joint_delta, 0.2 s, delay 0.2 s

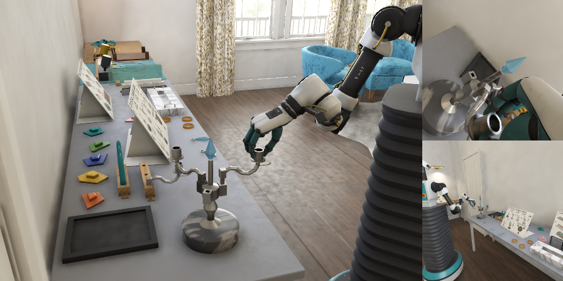R joints 3 21 117 -18 -91 37, 412 -420 252, 0 -25 -97, 74 -65 17, 20, tips 15 29 124, 23 65 125, 6 62 125, -10 43 56, -22 42 51. Torso joints 447. Base. Camera 1285 -55 697, -79 -47 -40, -51 86 0

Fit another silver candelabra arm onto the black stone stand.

R497492486491514492485t502521493i497482493m500493497r500500500l501499500 B500500500
